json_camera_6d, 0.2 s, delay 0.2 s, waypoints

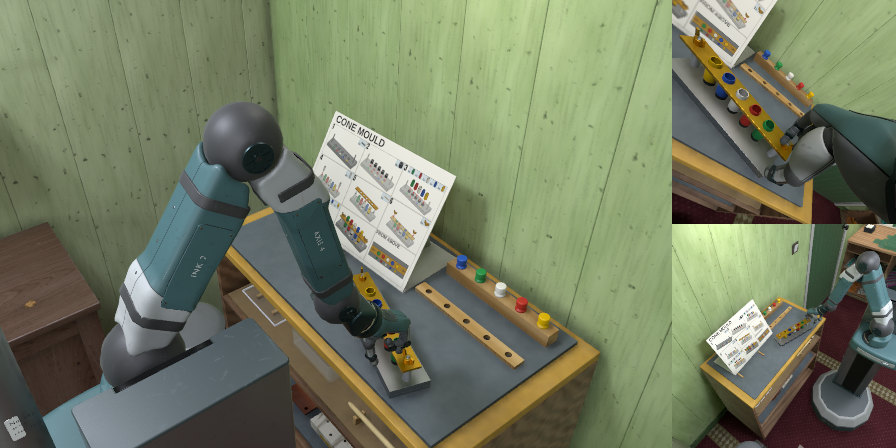R 97 246 1241, 2 80 60, 87 -31 38, 25, tips 15 20 124, 15 75 125, 7 44 74. Base. Camera 1918, -1 -80 -60
{"arm": {"position": [0.097, 0.246, 1.241], "rotation": [-0.493, -0.518, 0.699, 0.870, -0.310, 0.384], "gripper": 0.025, "thumb": [0.015, 0.020, 0.124], "index": [0.015, 0.075, 0.125], "middle": [0.007, 0.044, 0.074]}, "base": [0.000, 0.000, 0.000]}

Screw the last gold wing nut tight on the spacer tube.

{"arm": {"position": [0.114, 0.225, 1.235], "rotation": [-0.405, -0.579, 0.707, 0.900, -0.117, 0.420], "gripper": 0.000, "thumb": [0.015, 0.028, 0.124], "index": [0.016, 0.065, 0.124], "middle": [0.006, 0.044, 0.073]}, "base": [0.000, 0.000, -0.001]}
